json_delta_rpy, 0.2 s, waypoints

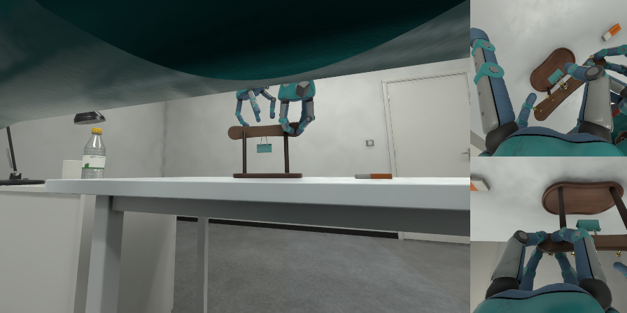R 613 -10 127, 55 2 -83, 55 74 39, 11, tips 0 -12 122, 14 0 118, 0 12 122, -12 0 122. L 654 87 175, 23 -27 -94, 5 -96 29, 65, tips 0 39 123, 95 0 110, 0 -39 123, -95 0 110. Camera 167 24 8, 96 27 11, 27 -96 0

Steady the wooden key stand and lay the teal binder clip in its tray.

{"right": {"position": {"x": -0.3, "y": 0.3, "z": 0.9}, "rotation": {"roll": 0.1, "pitch": 0.0, "yaw": 0.0}, "grip": 0.00, "thumb": {"thumb_x": 0.0, "thumb_y": 22.0, "thumb_z": -15.5}, "index": {"index_x": -18.5, "index_y": 0.0, "index_z": -10.5}, "middle": {"middle_x": 0.0, "middle_y": -30.5, "middle_z": -24.0}, "ring": {"ring_x": 30.0, "ring_y": 0.0, "ring_z": -24.0}}, "left": {"position": {"x": 0.0, "y": 0.0, "z": 0.1}, "thumb": {"thumb_x": 0.0, "thumb_y": 0.2, "thumb_z": 0.0}, "index": {"index_x": 1.1, "index_y": 0.0, "index_z": -1.2}, "middle": {"middle_x": 0.0, "middle_y": -0.4, "middle_z": 0.0}, "ring": {"ring_x": -1.1, "ring_y": 0.0, "ring_z": -1.2}}}
